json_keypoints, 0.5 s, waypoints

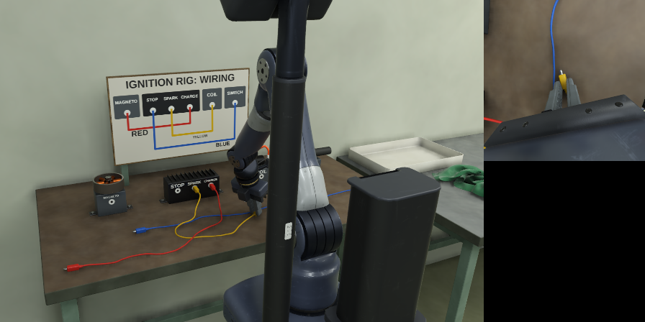R 457 -70 20, 16 -30 -94, -90 -44 -1, 12. Base. Camera -664 527 688, 84 -41 -37, -43 -90 2
{"arm": {"points": [438.3, -33.8, 133.1, 471.4, -62.9, 20.4, 442.8, -77.0, 20.1]}, "base": [0.0, 0.0, 0.000]}

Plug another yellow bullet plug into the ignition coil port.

{"arm": {"points": [454.6, -52.4, 198.3, 493.2, -71.8, 85.9, 480.2, -87.0, 85.8]}}
